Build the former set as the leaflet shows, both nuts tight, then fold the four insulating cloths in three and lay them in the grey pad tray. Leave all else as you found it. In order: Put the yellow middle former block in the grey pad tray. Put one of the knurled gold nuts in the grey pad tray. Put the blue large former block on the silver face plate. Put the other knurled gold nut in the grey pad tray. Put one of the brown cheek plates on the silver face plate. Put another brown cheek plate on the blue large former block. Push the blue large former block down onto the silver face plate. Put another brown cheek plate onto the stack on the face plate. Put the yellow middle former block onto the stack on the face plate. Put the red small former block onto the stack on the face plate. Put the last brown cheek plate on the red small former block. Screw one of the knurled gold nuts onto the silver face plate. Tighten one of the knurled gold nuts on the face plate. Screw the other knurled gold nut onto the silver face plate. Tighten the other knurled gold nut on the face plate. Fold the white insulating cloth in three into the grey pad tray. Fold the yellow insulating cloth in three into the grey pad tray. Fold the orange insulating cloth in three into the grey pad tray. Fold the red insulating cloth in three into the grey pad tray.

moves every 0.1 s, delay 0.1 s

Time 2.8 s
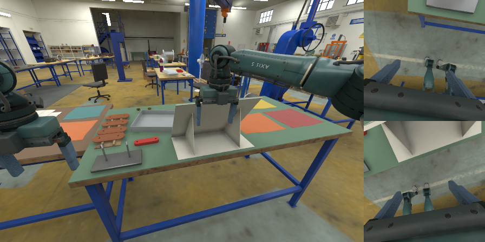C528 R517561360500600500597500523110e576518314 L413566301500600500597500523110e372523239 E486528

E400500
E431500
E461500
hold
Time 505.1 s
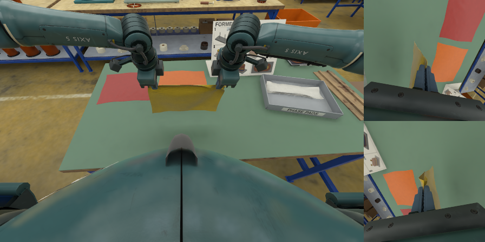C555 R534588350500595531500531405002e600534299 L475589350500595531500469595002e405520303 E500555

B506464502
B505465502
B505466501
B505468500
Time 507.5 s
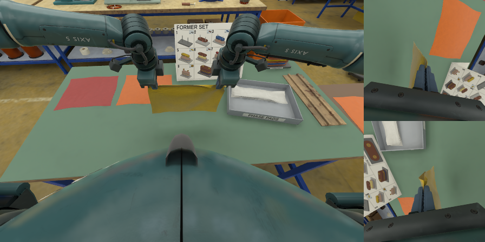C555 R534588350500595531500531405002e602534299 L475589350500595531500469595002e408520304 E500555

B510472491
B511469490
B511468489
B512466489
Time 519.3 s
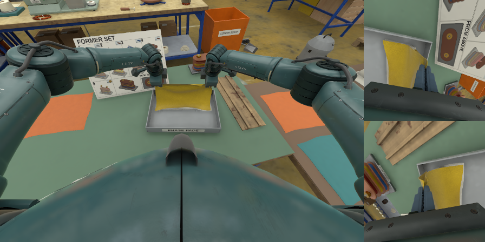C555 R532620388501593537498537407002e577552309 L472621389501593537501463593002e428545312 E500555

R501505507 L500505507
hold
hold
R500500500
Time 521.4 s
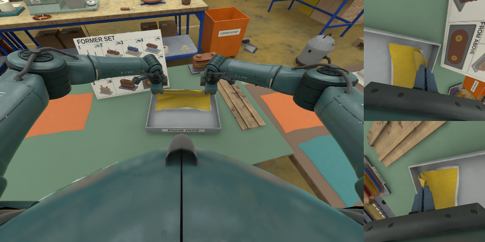C555 R532626383501592538499538408002e580555308 L473627384501592538501462592002e426547311 E500555

R500507489501500501500e508498498 L500507488
R499508490e507501497 L499508489
R500510490 L499510490
R500510490 L500510491501500501500
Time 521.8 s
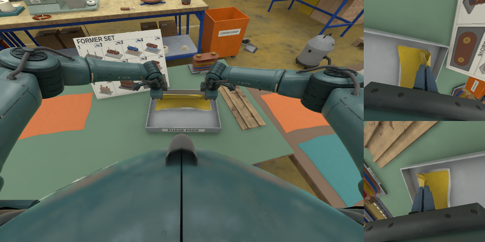C555 R532629378500592540498540408002e583555306 L472630379501592539501461592002e423546311 E500555

R500510490501500499500 L500511491
R500510491 L500511491501500500500
R500511491 L500511491
R500511491 L500511491
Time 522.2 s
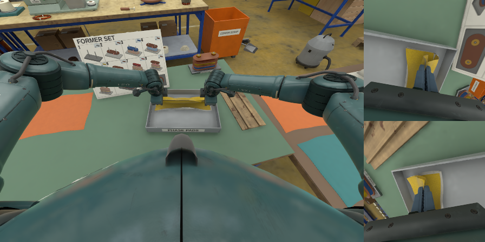C555 R532634374501591540499540409002e585557305 L472635375501591540501460591002e422547310 E500555

R500511492 L500510492
R500509494 L499508494
R500506496 L499506496
R500503498 L500504498
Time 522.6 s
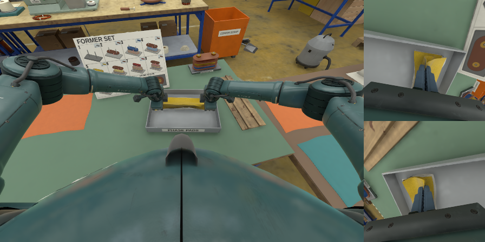C555 R531638370501591540499540409002e586559304 L472639371501591541501459591002e421549310 E500555

hold
hold
hold
R500500500501500500514 L500500500500500500514
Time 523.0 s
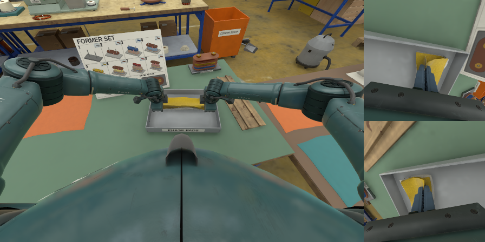C555 R532639370501592540499540409002e586560304 L472640371501591540501460591002e421550310 E500555

hold
R500500500
hold
hold
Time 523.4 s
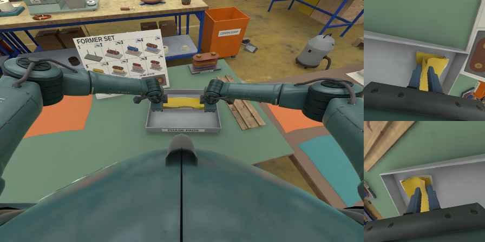C555 R532639370501591541499541409016e586560304 L472640371501591540501460591016e421550310 E500555

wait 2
R499495496 L500494496
R499489492 L500489492
R500483489499500500500 L499483489
R501480486497500500500 L499480486498500500500
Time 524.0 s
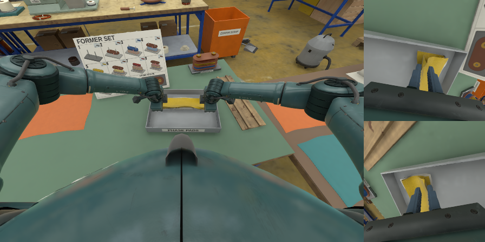C555 R531638368501591541499541409016e587559304 L472638369501591541501459591016e420548309 E500555

R500479485496500500500 L500478486497500500500
R500478486496500500500 L500478486496500500500
R500477488496500500500 L500478487495500500500
R500477489495500500500 L500477489495500500500
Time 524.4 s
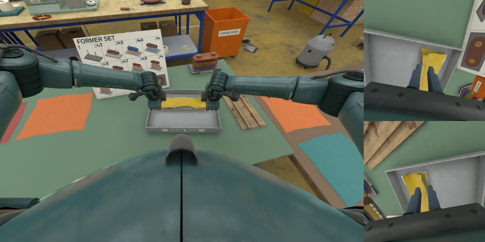C555 R531627362501593537499537407016e592554303 L472628363501593537501463593016e415542308 E500555

R499477491494500500500 L500476491494500500500
R500476493494500500500 L500476493494500500500
R500480495495500500500 L500481495495500500500
R500487497496500500500 L500487496496500501500
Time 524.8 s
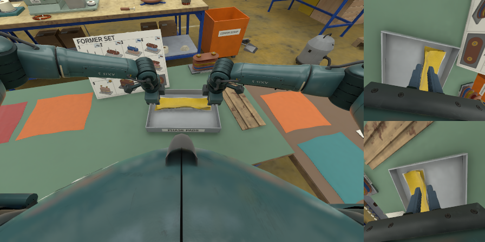C555 R531617357501596529499529404016e594548303 L472617359501596529501471596016e412536308 E500555

R499494499 L500493498
hold
hold
hold
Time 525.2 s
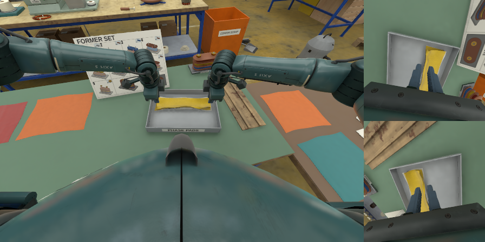C555 R531613357501597526499526403016e594546303 L472614357500597526501474597016e412534308 E500555

hold
B499502501
B499505501
B499508501
B498511502
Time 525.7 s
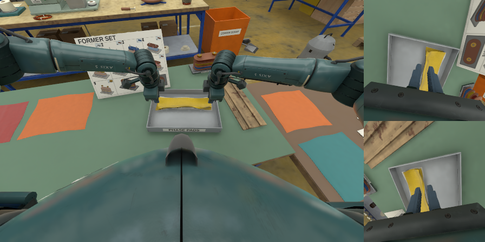C555 R531613357501597526499526403016e594547303 L472614358500597526501474597016e412534308 E500555

R500500500 B497513503
B497515503
B497517503
B496520504
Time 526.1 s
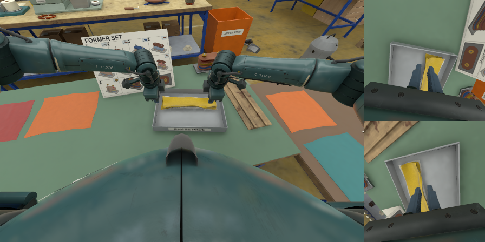C555 R531613357501597526499526403016e595547303 L472614358500597526501474597016e413534308 E500555

B495522505
B495524505
B495526505
B494528505
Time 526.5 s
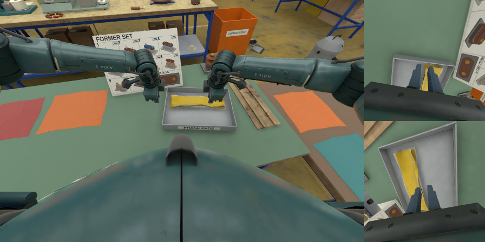C555 R531613357501597526499526403016e594547303 L472614358500597526501474597016e412534308 E500555

B494530506
B493531507
B493532507
B493534507
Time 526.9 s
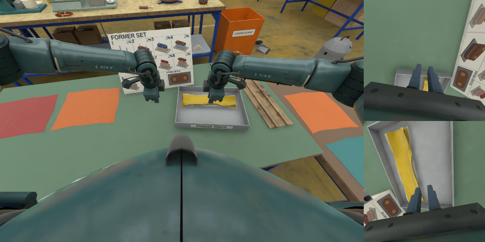C555 R531613357501597526499526403016e596546303 L472614357500597526501474597016e414534308 E500555

B493536507
B493537507
B492537507
B492538508
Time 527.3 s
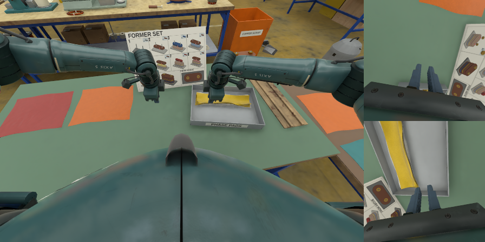C555 R531613357501597526499526403016e597546303 L472614358500597526501474597016e414534308 E500555

B492538508
B492539508
B492539508
B492539508
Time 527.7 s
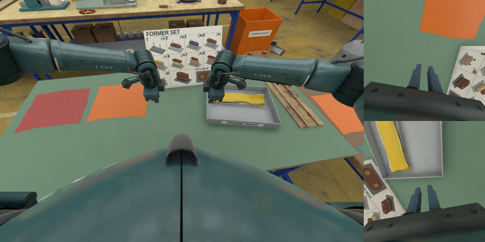C555 R531613357501597526499526403016e597546303 L472614357500597526501474597016e414534308 E500555

B492539508
B492539508
B492538507
B492537507
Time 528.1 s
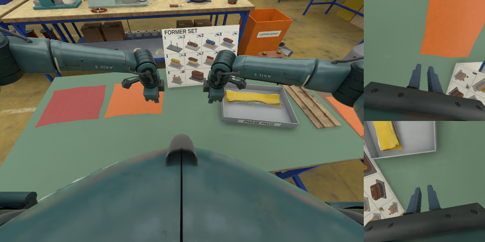C555 R531613357501597526499526403016e597546303 L472614358500597526501474597016e414534308 E500555

B492537508
B492536508
B493535507
B493534506
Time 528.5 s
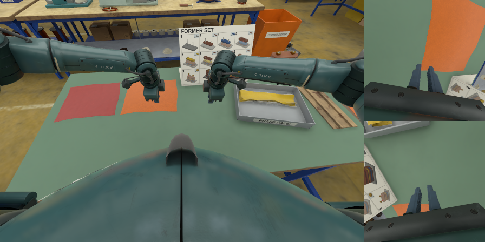C555 R531613357501597526499526403016e597546303 L472614358500597526501474597016e414534308 E500555

B494532506
B494530506
B494529506
B494527506
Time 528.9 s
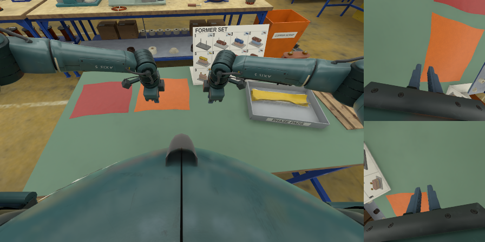C555 R531613357501597526499526403016e596546303 L472614357500597526501474597016e414534308 E500555

B495525505
B495523504
B496521504
B496519504
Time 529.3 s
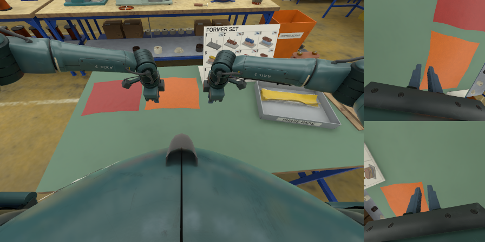C555 R531613357501597526499526403016e594546303 L472614357500597526501474597016e412534307 E500555

B497516504
B497514503
R501500500 B498512502
B498509502
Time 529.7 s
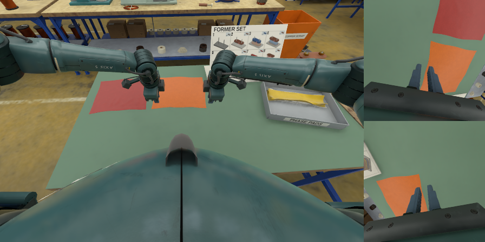C555 R531613357501597526499526403016e595546303 L472614357500597526501474597016e412534308 E500555

B499506501
B499504501
hold
hold
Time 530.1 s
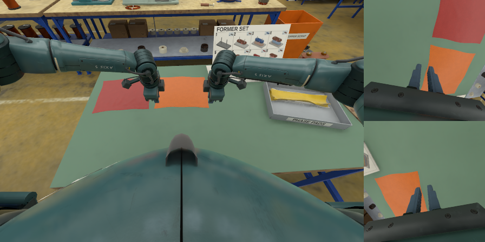C555 R531613357501597526499526403016e594546303 L472614358500597526501474597016e412534308 E500555

hold
R500505505 L500505505
R499511511 L499511511
R499517517 L499517517
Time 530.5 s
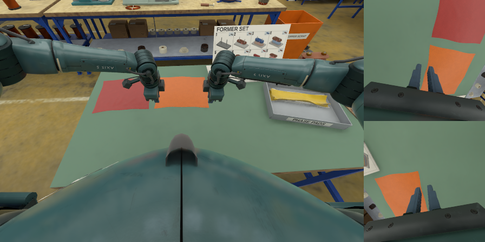C555 R531615358501597526499526403016e594547304 L472615359500597526501474597016e412535308 E500555

R499520521 L499520520
R499521522 L499521521
R499521522 L499521522
R499521523 L499521523
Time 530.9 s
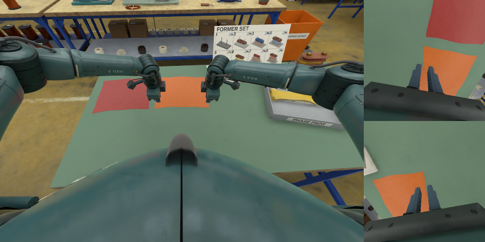C555 R531623367501597526499526403016e588551306 L471624368500597526501474597016e417541310 E500555

R499521523 L499521522
R499521523 L499522522
R499521521501499500500 L499521521501499499500
R499523517 L499523517
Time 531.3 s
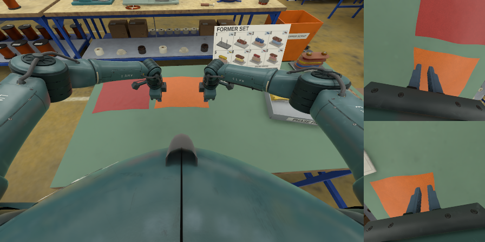C555 R530633377500597526499526403016e578557308 L471634378500597526501474597016e426549311 E500555

R499524511 L499524511
R500520506500500500500 L500521505
R501514502 L500515502
R500508500
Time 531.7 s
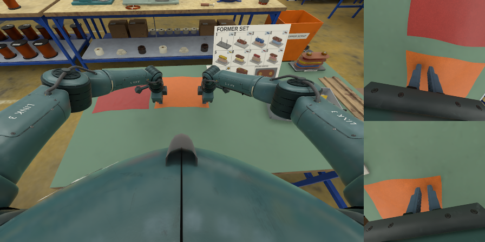C555 R530642382500597526499526403016e569562308 L471643382501597526500474597016e434557310 E500555

L499502500
hold
hold
R500503495 L500502496
R500503490 L500503491
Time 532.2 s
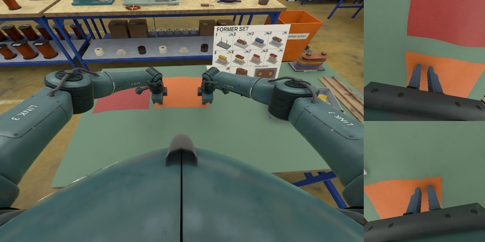C555 R530643382500596526499526404015e568563308 L471644382501596526500474596016e435558310 E500555

R500503484 L499502484
R500503479 L499502479
R500503477 L500503478
R500503477 L500503478
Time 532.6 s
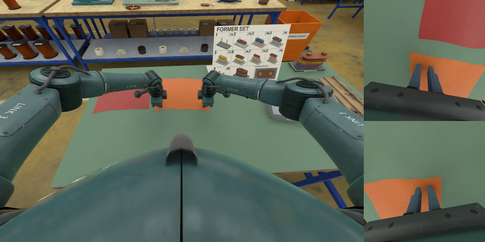C555 R530643375500596527499527404015e574562307 L471644375501596527501473596015e429556310 E500555

R501503478 L500502477
R501502478 L499502477
R500502477 L499502478
R500502477 L500502478
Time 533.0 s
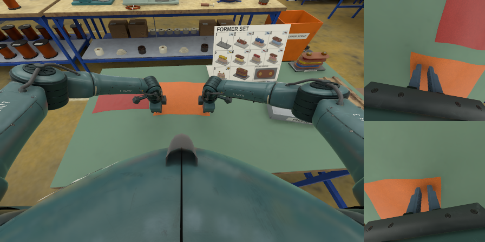C555 R530643366500596527499527404015e581562305 L471644367501596527500473596016e422553309 E500555

R500502477 L500502478
R500502478 L499502478e492494499
R501502478 L499502478
R501502478 L500502478
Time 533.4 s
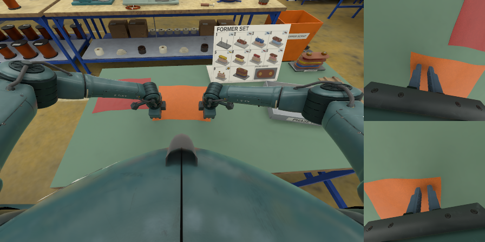C555 R530643358500596527500527404015e586561303 L470644358501596527501473596016e418551308 E500555

R500502478 L499502478
R500502478 L499502478
R501502482 L499502482
R501502487 L499502487
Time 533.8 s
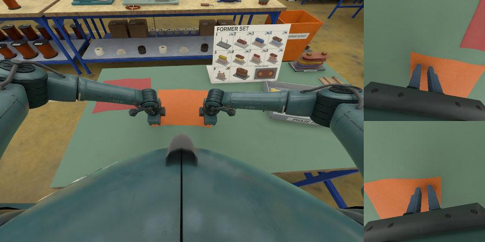C555 R530643349500596527500527404015e591562301 L470644350501596527501473596016e414550307 E500555

R500502492
R500502496 L500502496
hold
hold
R500496498 L500496498
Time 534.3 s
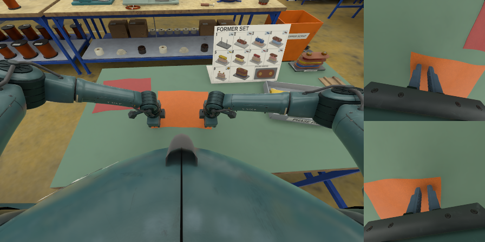C555 R530643347500596527500527404015e592562300 L470644348501596527500473596016e413550307 E500555

R500490500 L500490499498500501500
R501483506496500500500 L499484505496500501500
R501481509492500500500 L500481509493500500500
R500481512490500500500 L500480513490500500500
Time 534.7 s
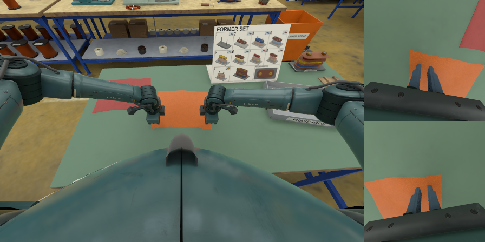C555 R530638348500598522500522402016e592559301 L470639349500597522501478597016e413547307 E500555

R500482515490500500500 L500482515489500500500
R500485516490500500500 L500484516490500500500
R500487516490500500500 L500487516490500500500
R500493514492500500500 L500493514492500500500
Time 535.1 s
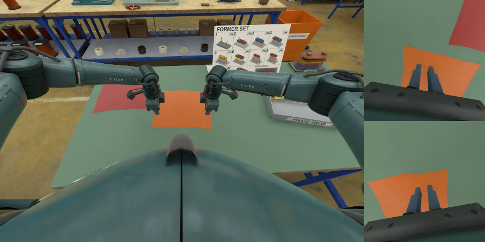C555 R530631355500600507500507400016e587556305 L470631355500600507501493600016e416544309 E500555

R500498511495500500500 L500499511495500500500
R500500506
hold
L500500500
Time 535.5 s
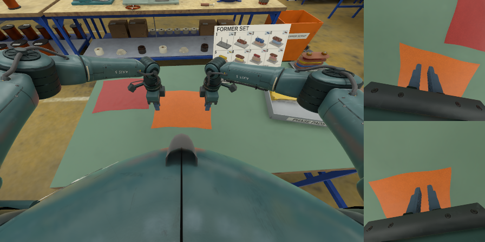C555 R530629358500600500500500400016e582555307 L470630359500600500501500600016e421546310 E500555

hold
R501501501500501500536 L500501501500500500536
R501505502 L500505503500501500500
R500511502500502500500 L501511505500502500500
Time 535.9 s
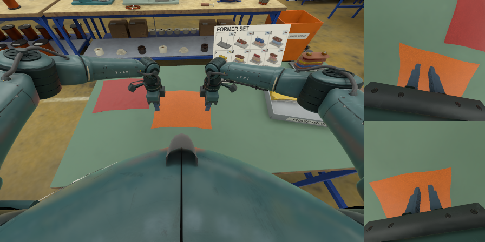C555 R530629359500600500499500400019e582555307 L470630359500600500501500600020e421546310 E500555

R500518502 L501517507500502500500
R500522502500502500500 L500521507500502500500
R500524501 L500523504
R500523501 L500523501
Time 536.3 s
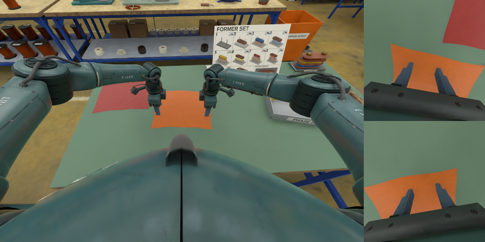C555 R530638360500600500496500400052e579559307 L471638362500600500504500600052e426551311 E500555

R500518500 L500519500
R500512500 L500513500
R500506500 L500506500
hold
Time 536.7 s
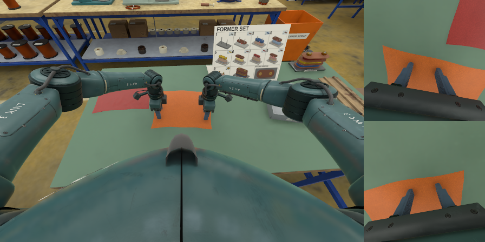C555 R530644360500600500496500400052e576563306 L471645362500600500504500600052e429556310 E500555

L500503500
hold
R500503500500500500497 L500503500500500500497
R500503500500500500496 L500503500500500500496
hold
R500503500500500500497 L500503500500500500497
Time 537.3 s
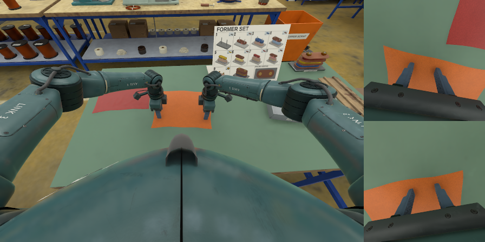C555 R530644360500600500496500400048e576563307 L471645362500600500504500600048e429556310 E500555

hold
R500503500500500500497 L499503500500500500497
hold
R500503500500500500497 L499503500500500500497
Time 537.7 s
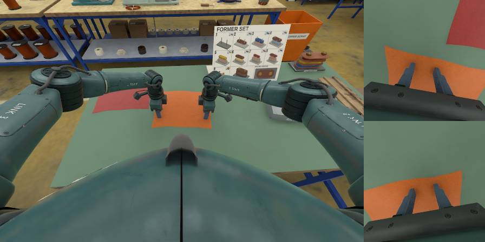C555 R530644360500600500496500400043e576563307 L471645362500600500504500600043e429556310 E500555

hold
R501503501500500500497 L500503501500500500497
hold
R501503500500500500497 L499503500500499500497
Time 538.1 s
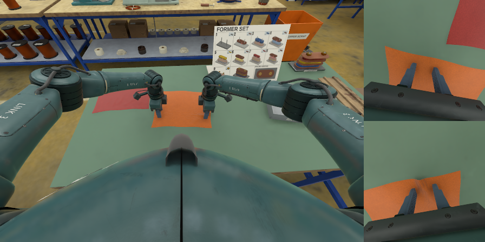C555 R530644360500600500496500400038e576563307 L471645362500600500504500600038e429556310 E500555

hold
R501503500500500499497 L499503500500500500497
hold
R501503501500500500497 L500503501500500500497
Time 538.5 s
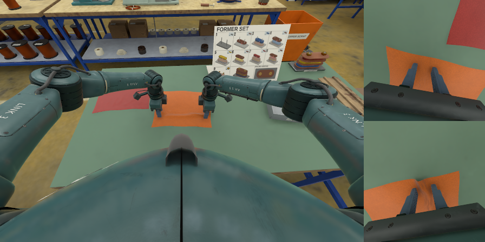C555 R530644360500600500496500400033e576563307 L471645362500600500504500600033e429556310 E500555

hold
R501503501500500500497 L500503500500500500497
hold
R501503500500500500497 L499503500500500499497
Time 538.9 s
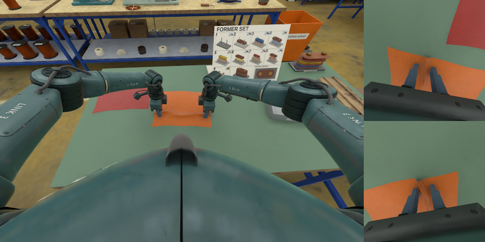C555 R530644360500600500497500400028e576563307 L471645362500600500504500600028e429556310 E500555

hold
R501503500500500500497 L499503501500500500497
hold
R501503501500500499497 L499503500500500500497
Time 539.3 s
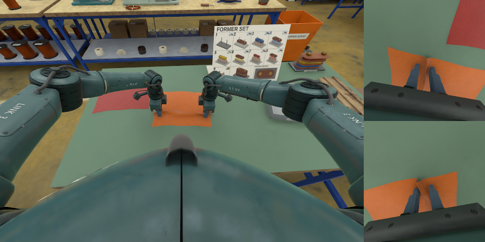C555 R530644360500600500497500400023e576563307 L471645362500600500504500600023e429556310 E500555

hold
R500503501500500500497 L499503500500500500497
hold
R501503500500500500497 L500503501500500500497
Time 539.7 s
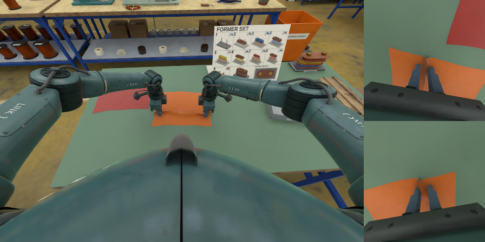C555 R530644360500600500497500400018e576563307 L471645362500600500504500600018e429556310 E500555

hold
R501503500500501500497 L499503501500499500497
hold
R501503501500500500497 L499503500500500500497
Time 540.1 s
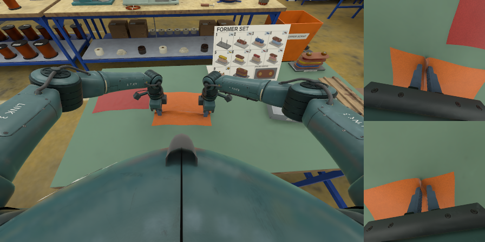C555 R530644360500600500496500400013e576563307 L471645362500600500504500600012e429556310 E500555

hold
R501503501500500500497 L499503500500500500497
hold
L499503500500500500497
